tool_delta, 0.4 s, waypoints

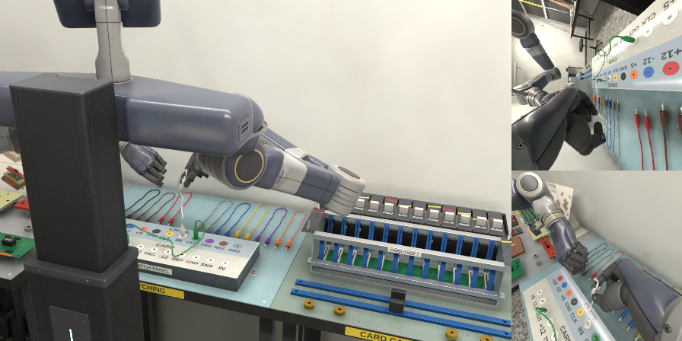R -182 612 1364, -57 78 -27, -26 14 96, 0, tips 8 39 123, 18 56 125, 6 45 63, -10 43 56, -22 42 51. L -263 652 1434, 55 77 31, -51 2 86, 6, tips 17 -32 106, 18 -61 108, 6 -44 74, -10 -41 66, -21 -39 60. Base. Camera 787, 0 39 92, 100 -1 0

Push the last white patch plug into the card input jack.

R456369490508481491500t510528487i504472486m500500500r500500500l500500500 L487472543483539470501t500500500i500499501m500500500r500500499l500500500 B500500500
